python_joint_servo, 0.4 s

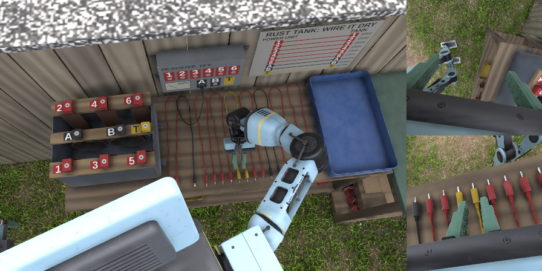R joints 112 67 -123 91 -63 86 36, 326 -419 811, -61 23 -76, 35 94 1, 22. L joints 144 71 -95 127 -68 102 -53, 356 317 1101, 0 -1 -100, 93 -36 0, 110. Torso joints 431. Base. Camera 123 -149 2075, 28 -15 -95, -45 -89 1
right.servo_j([1.961, 1.161, -2.154, 1.588, -1.106, 1.505, 0.628])
right.gripper.move(0.022)
left.servo_j([2.515, 1.241, -1.660, 2.222, -1.180, 1.782, -0.926])
left.gripper.move(0.110)
torso.move(0.431)
base.move(0.000, 0.000, 0.000)

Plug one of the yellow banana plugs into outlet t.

right.servo_j([1.865, 1.164, -2.118, 1.617, -1.151, 1.442, 0.638])
left.servo_j([2.520, 1.241, -1.657, 2.221, -1.176, 1.786, -0.925])
torso.move(0.430)
